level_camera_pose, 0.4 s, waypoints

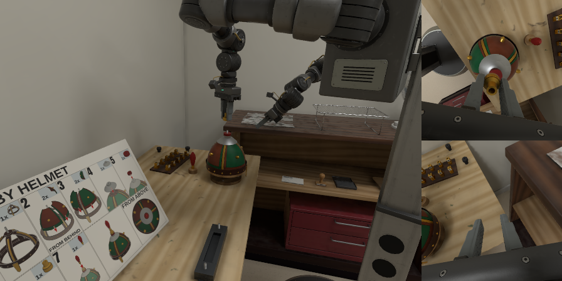R 248 337 1216, -61 72 34, 49 0 87, 29. L 66 239 984, -1 100 0, -55 0 83, 25. Base. Camera 524, 0 33 94, 100 -1 0
R562584554439572534549500587029 L517560496499600500445500583025 B500500500

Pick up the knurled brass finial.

L519564501499600500430499571013
